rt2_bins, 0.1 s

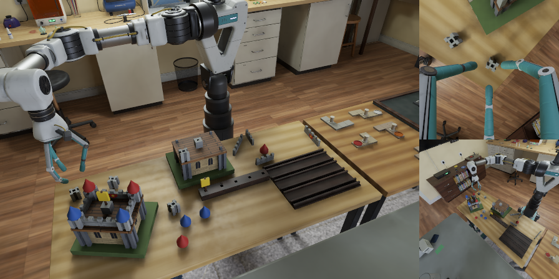R 303 -721 114, 0 0 -100, -7 -100 0, 52, tips 0 -32 199, 28 16 199, -28 16 199. Base. Camera 1082 -665 720, -69 38 -61, 51 86 -4

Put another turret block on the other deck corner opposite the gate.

0 127 126 119 128 129 129 179 128 128 128 128 128 128 128 128 128 128 128 128
